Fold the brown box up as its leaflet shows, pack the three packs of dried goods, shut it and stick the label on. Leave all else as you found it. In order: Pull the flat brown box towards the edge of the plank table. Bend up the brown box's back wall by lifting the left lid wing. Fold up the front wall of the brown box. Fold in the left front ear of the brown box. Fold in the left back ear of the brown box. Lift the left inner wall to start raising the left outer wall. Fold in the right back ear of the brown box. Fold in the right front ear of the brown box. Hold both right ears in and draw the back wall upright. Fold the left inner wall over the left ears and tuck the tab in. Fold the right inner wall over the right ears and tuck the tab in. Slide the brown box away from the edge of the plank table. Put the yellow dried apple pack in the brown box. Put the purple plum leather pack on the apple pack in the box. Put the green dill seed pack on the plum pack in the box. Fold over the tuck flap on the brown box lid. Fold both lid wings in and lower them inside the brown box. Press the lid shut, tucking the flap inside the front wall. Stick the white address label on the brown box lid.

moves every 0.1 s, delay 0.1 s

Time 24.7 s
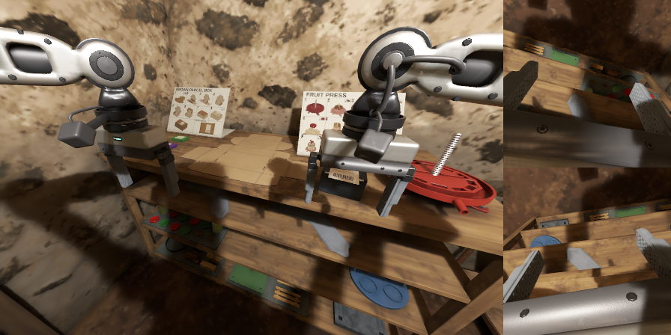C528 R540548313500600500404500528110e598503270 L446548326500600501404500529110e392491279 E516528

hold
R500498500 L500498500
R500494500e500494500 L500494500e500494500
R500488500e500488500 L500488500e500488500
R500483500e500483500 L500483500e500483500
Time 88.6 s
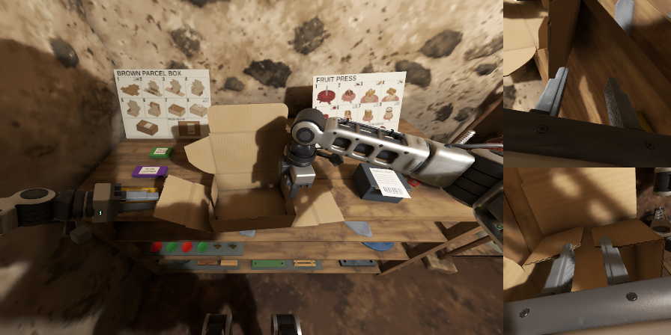C545 R528599332499600501507501400031e593549298 L432601325576552540445584496044e369535245 E500545

L526481503500500505509
L527480502499500506500
L529484502499500506504
L531488503499500507500
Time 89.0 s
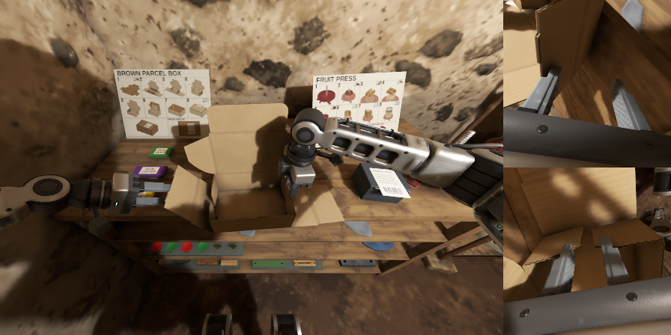C545 R528599332499600501507501400031e593549298 L445594325572557539439579496063e370536246 E500545

L532491503498501509500
L531494503498500512500
L530498503499500515503e511516533
L528502503499500517500e516519539
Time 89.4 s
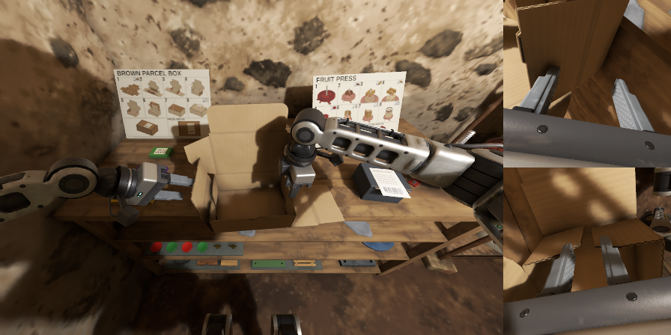C545 R528599332499600501507501400031e593549298 L459590326562568538427569495066e372542254 E500545

L526505504498499518500
L523512504498499518500
L521519503499500517500
L515523503499500516500
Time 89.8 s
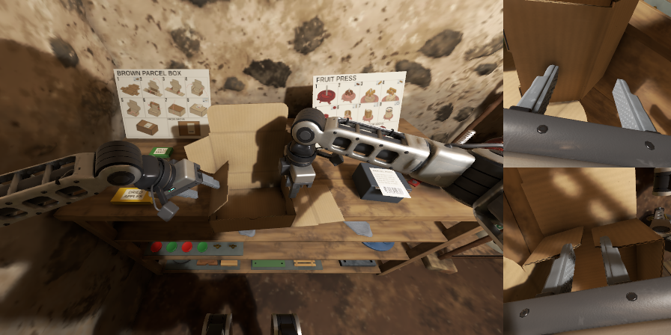C545 R528599332499600501507501400031e593549298 L470593327542583537412547494066e381551272 E500545

R501510499499500499491 L509523503499500514492
R501511499 L505522504499500512500
R500511499 L503523506498500511477
L498522508498500513500
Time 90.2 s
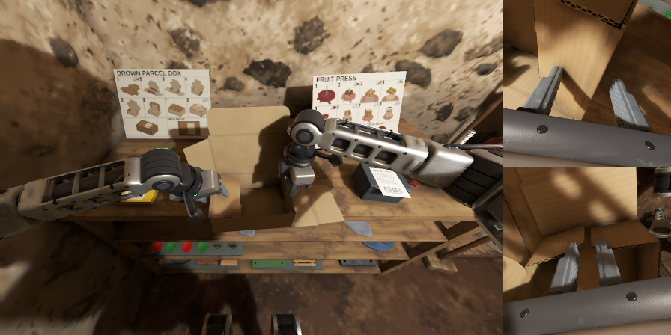C545 R528600332500600501507501400021e593549298 L474602328524590536404528494045e392557284 E500545

L494523508498500516494
L492523508499500517500
L490521507499500515500
L493513504499500509500
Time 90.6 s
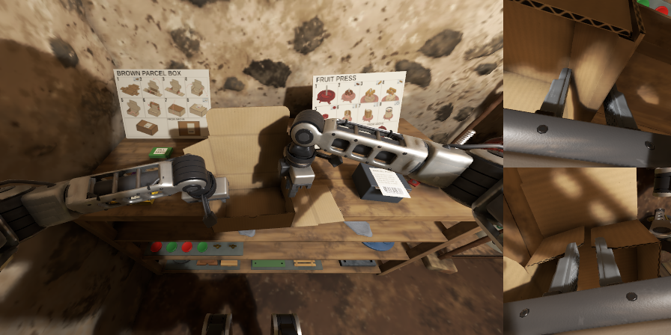C545 R528600332500600501507501400021e592549298 L472611332503594535400506493037e400560290 E500545

L494507502499499504471
L494506501499499502500
hold
hold
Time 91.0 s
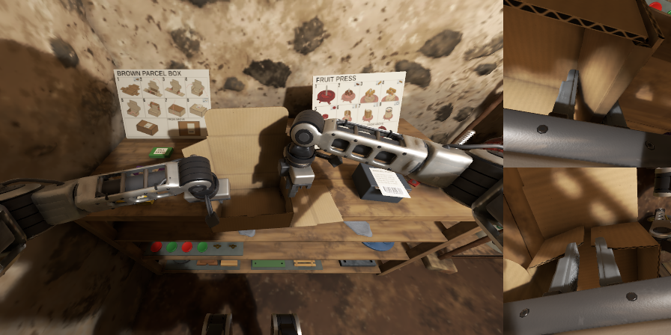C545 R528600332500600501507501400021e592549299 L471612332500594535400503493020e402561292 E500545

hold
L497505502
L498503503
L499503504499500502495
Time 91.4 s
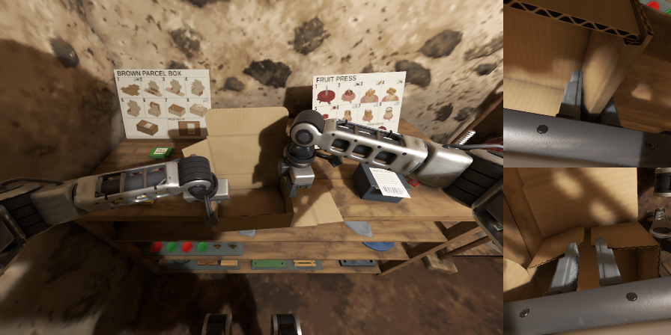C545 R528600332500600501507501400021e592549299 L470612332499594535400501493013e402560292 E500545

L499503503
L499503502500499501495
hold
hold
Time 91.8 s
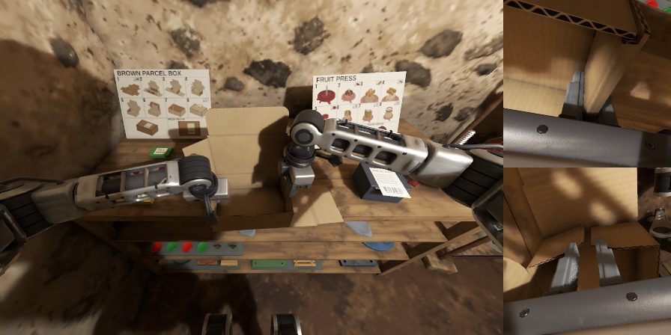C545 R528600332500600501507501400021e593549299 L470612333498594535400500493009e402560292 E500545

hold
L501510502
L501517502e502503499
L501524501
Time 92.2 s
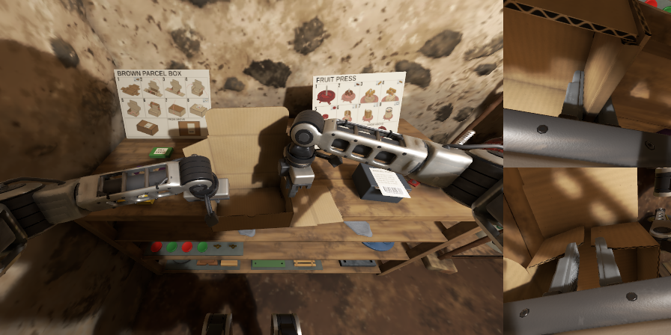C545 R528600332500600502507502400021e593549299 L470613333498594535400500494010e403560292 E500545

L500528501
L501525500
hold
hold
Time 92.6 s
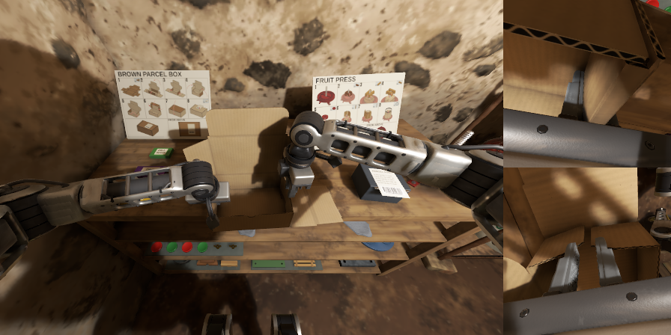C545 R528601332500600502507502400021e592549299 L470616334498593535400500494010e403561292 E500545

hold
hold
R504494497496503502479 L500518500498499500495
R507483495495507505500 L501516500498499500495
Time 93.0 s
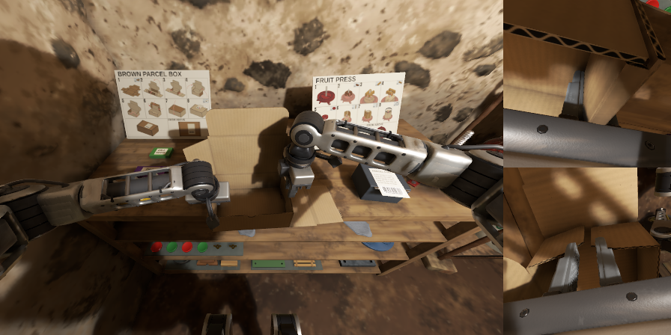C545 R528600332499600501507501400021e592549299 L470616334498594535400500494009e403561292 E500545

R510485495494511508500 L501515500499499500495
R512495494493513510500 L501513500
R513501493493513511500
R513502493493514511500
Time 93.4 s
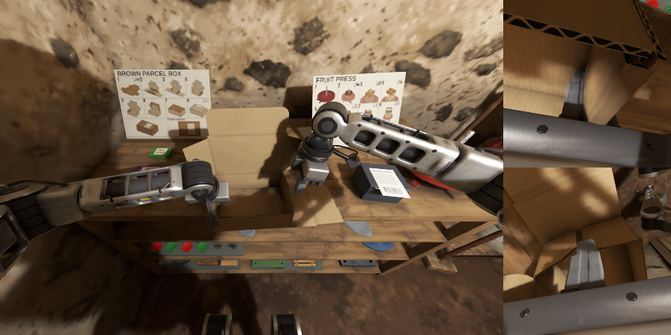C545 R533595328486599493490492401000e599549294 L470616333498594535400500494009e403561292 E500545

R512502494492514511500
R512502494492513510500
R513502494493513510500
R513502494493514511500
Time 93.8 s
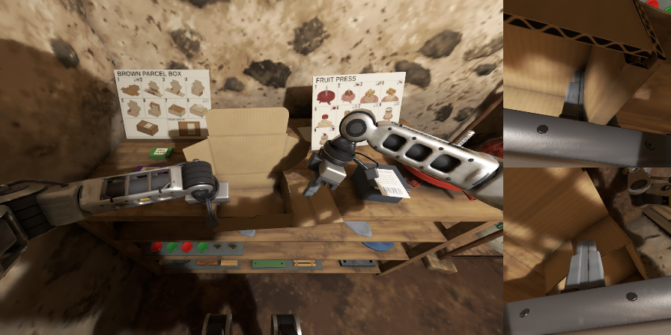C545 R539596325468594487473478406000e608550285 L470616333498594535400500494009e403561292 E500545

R513502494493514511500
R513501495493514510500
R512501495493513510500
R513502495493513511500
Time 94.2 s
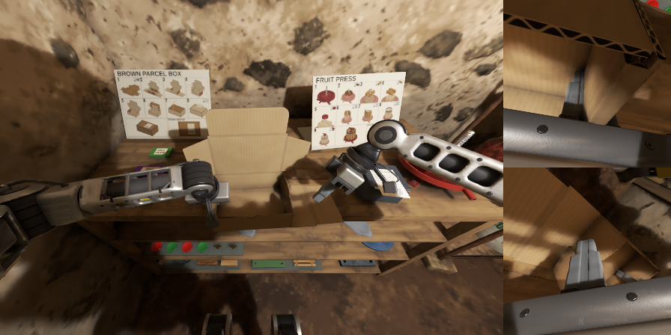C545 R544596321450586487458463417000e616550274 L470616333498594535400500494009e403561292 E500545

R513502495493514511500
R513501495493514511500
R512501496493513511500
R512503496492513510500
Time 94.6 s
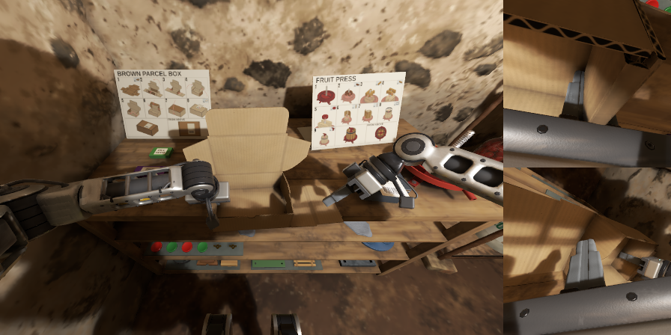C545 R550596319434575491450447432000e622548263 L470616333498594535400500494009e403561292 E500545

R512504496492514510500
R511504495493514511500
R510505495493513511500
R509507496493513510500
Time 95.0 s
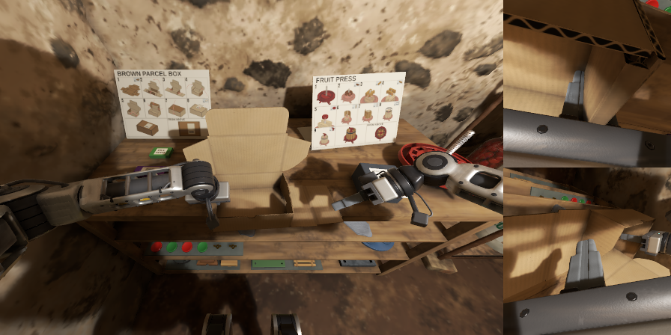C545 R555597316422562499447432449000e625545254 L470616333498594535400500494009e403561292 E500545

R509508496493514510500
R508508496493514511500
R507509496493513511500
R507510496493513510500
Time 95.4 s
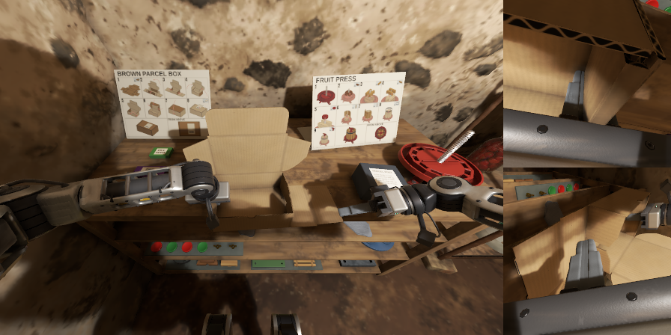C545 R559600314413549510450419468000e627542248 L470616333497594535400500494009e403561292 E500545

R506510497494511508500
R504508497496509507500
R503507498496508506500
R502507498496507506500e500505493
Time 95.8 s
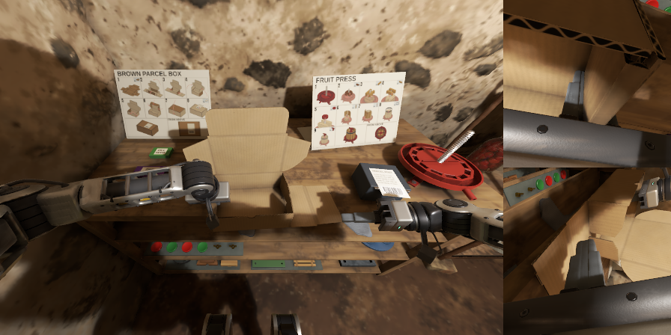C545 R561604312410539521457411482000e628540245 L470616333497594535400500494009e403561292 E500545

R502506498496506505500e499511489
R503506499497505505500e498514487
R503506499497506505500e498513487
R503506499496506505500e498511487
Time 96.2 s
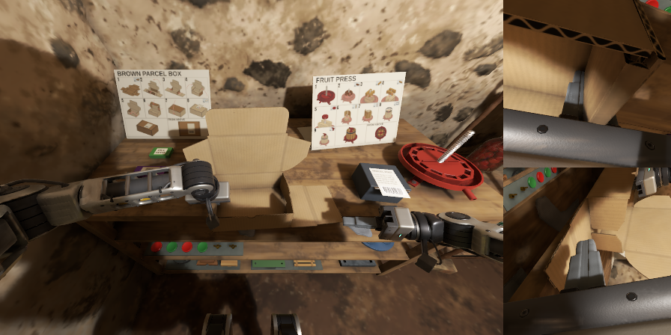C545 R562606311410533528463408490000e627544241 L470616333497594535400500494009e403561292 E500545

R504508498495508506500e496516483
R506511497494512509500e493522476
R506518496493513510500e489527473
R505524497494513510500e483535474
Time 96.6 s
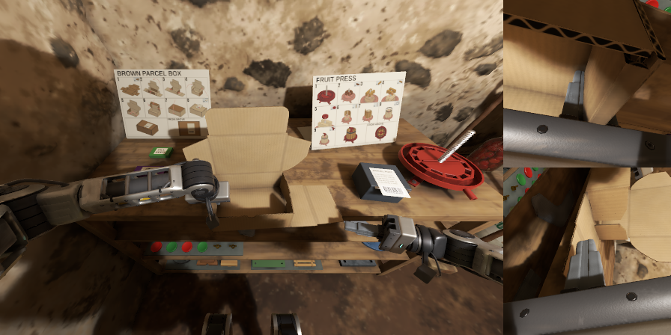C545 R564610309412526539473404503000e625551233 L470615333497594535400500494009e403561292 E500545

R500533501496509507500e476544481
R495542507e470550494
R490532518e472543506
R488513526e480530512
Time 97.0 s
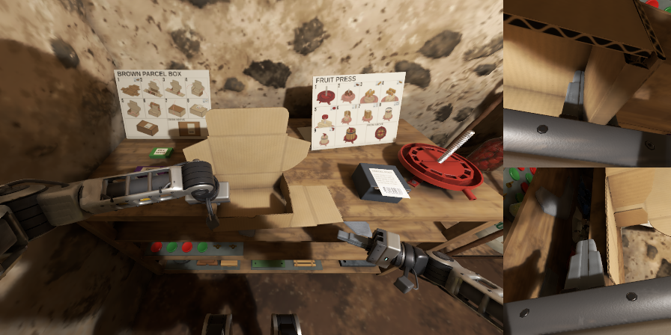C545 R564625310414520547482402510000e615570225 L470616333497594535400500494009e403561292 E500545

R492491522498499497500e495508507
R498473512496499494500
R499466506495499490500
R497465505494498488500
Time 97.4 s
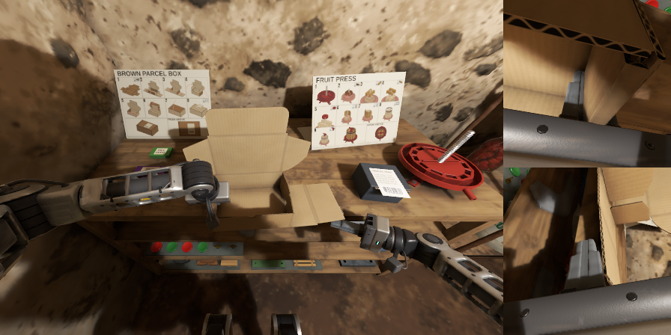C545 R561618318415527545476404513000e613574228 L470616333497594535400500494009e403561292 E500545

R494465506494498488500
R491466506494497489500
R485468503496495493500
R479470501498493496500
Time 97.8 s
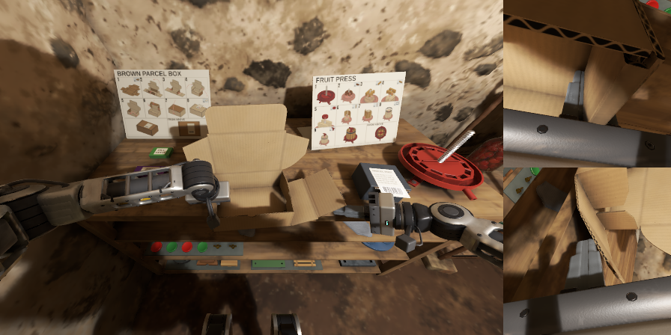C545 R558603319420546538458411519000e624554234 L470616333497594535400500493009e403561292 E500545

R476472500499492497500
R474472500499491498500
R469477499499488499500
R465484499499486500500
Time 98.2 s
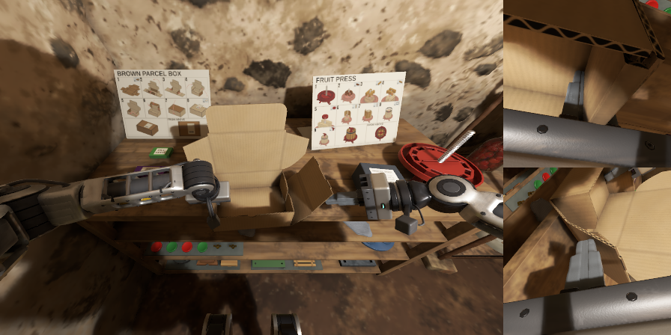C545 R547590319418550527452413515000e626549241 L470616333497594535400500493009e403561292 E500545

R463488499499485500500
R463489499500485500500
R475492500500490500500
R490497501
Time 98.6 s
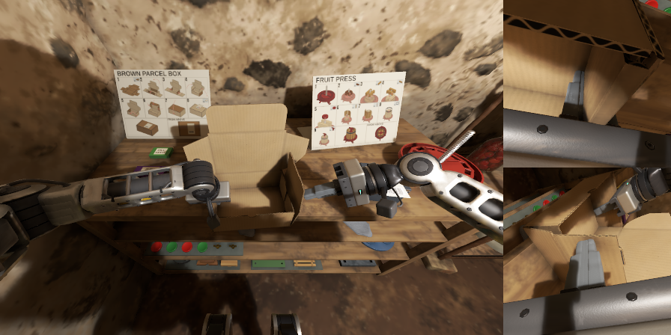C545 R531585318414550508450414504000e620561253 L470616333497594535400499493009e403561292 E500545

hold
R500501501
R502501501
R517503502500502499500
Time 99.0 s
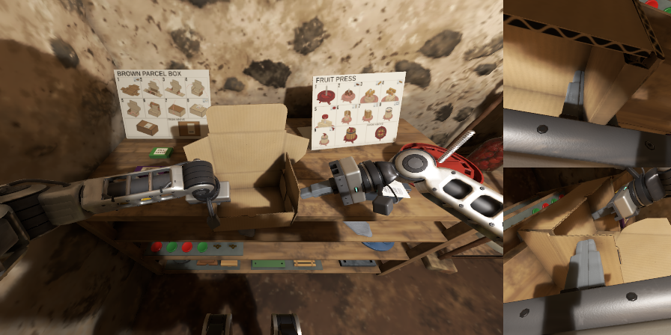C545 R530584318414550507450414504000e618563255 L470616333497594535400499493009e403561292 E500545

R535507505499506497500
R544512507499508495500
R544515510500509495536
R537517516503508496500
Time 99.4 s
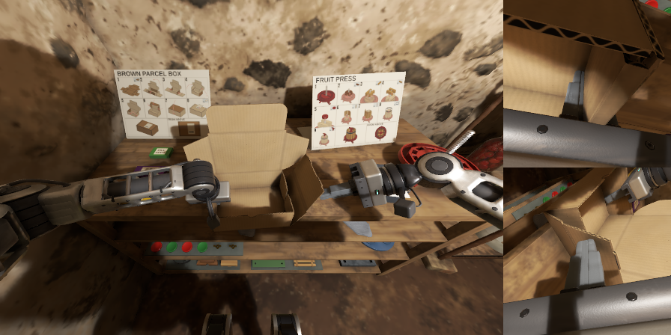C545 R545588319418555514446416509000e623556249 L470616333497594535400499493009e403561292 E500545

R529518523507506496500
R519516528511502496500
R510513529514499496500e493515509
R503508521510499497500
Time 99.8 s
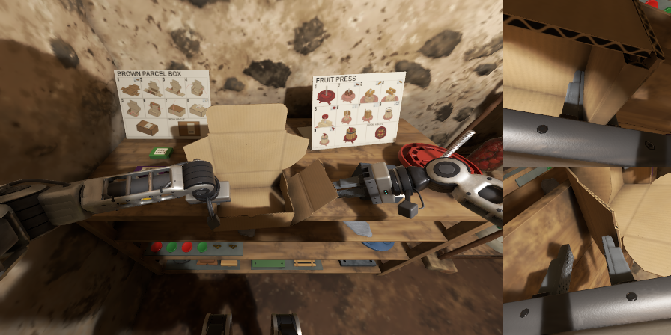C545 R557594329422556527442419502036e624555247 L470616333497594535400499493009e403561292 E500545

hold
R500501502
hold
R499500501500500500523
R489496503500499499500
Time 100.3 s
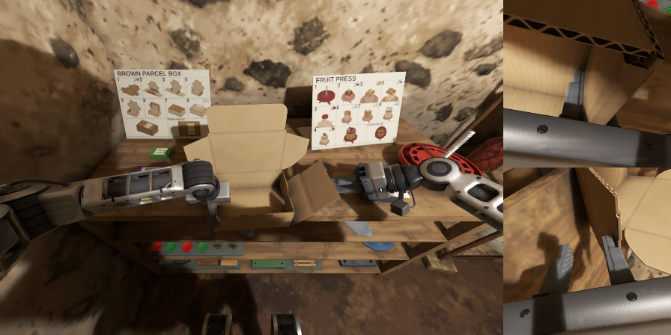C545 R557596333423556530440420496036e622558249 L470616333497594535400499493009e403561292 E500545

R476492506500499497527
R469490505500499494500
R468490501500500492500
R468493498500500489500
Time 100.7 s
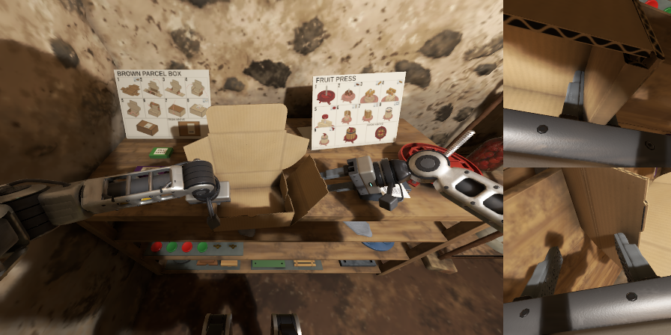C545 R548592334425560529436423495063e621559253 L470616333497594535400499493009e403561292 E500545

R469497498501500485503
R471501499501500483500
R473505499501500483500
R476512500501500483500
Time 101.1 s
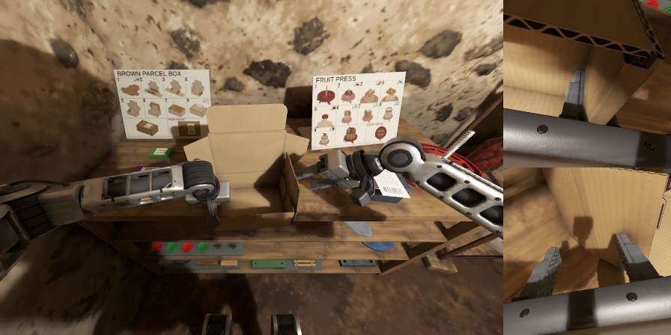C545 R535590333440574530422438494066e616562264 L470616333497594535400499493009e403561292 E500545

R479519500501500483500
R484522501501500484500
R490522502501500486492
R494522504501500488500
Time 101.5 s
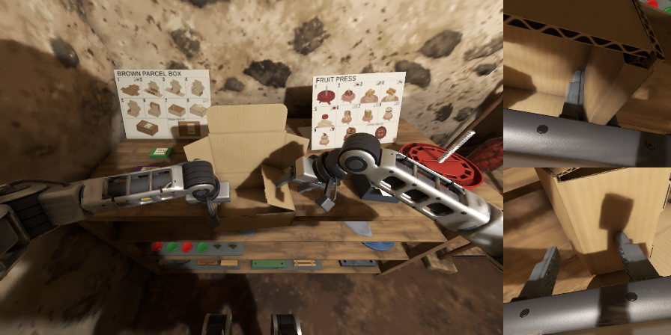C545 R526597332460586532408460494066e606567276 L470616333497594535400499493009e403561292 E500545

R496523506500500488484
R499523508500500487500
R504524510501500485494
R507524510501500484500
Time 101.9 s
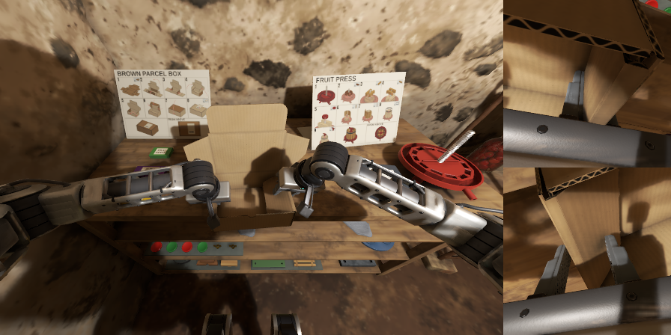C545 R524605334477592533403478493042e598570282 L470616333497594535400499493009e403561292 E500545

R508523509501500484500
R506515507501500489500
R505508504500500495471
hold
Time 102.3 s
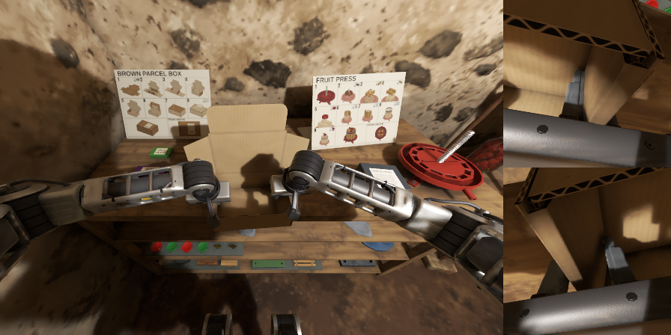C545 R525613337496594535400498492038e592571287 L470616334497594535400500493009e404561292 E500545

hold
R505505503
R504504504
R501503504
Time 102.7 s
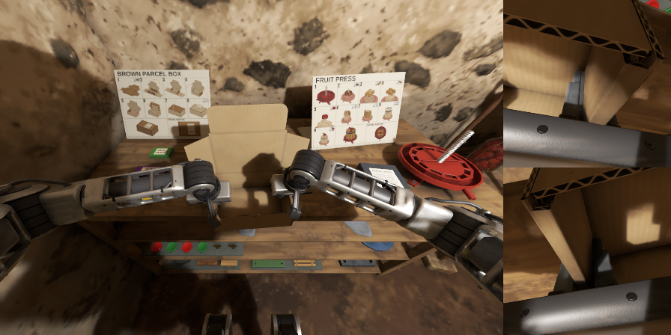C545 R526612337496594534400498493011e592571286 L471616334497594535400500493009e403561292 E500545

hold
R500503503500500499497
hold
hold
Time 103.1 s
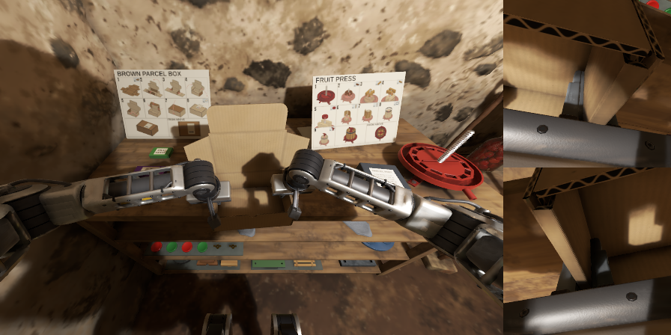C545 R526612338497594534400500492010e592571287 L471616334497594535400500492009e403561292 E500545

hold
hold
R500510502
R500517502
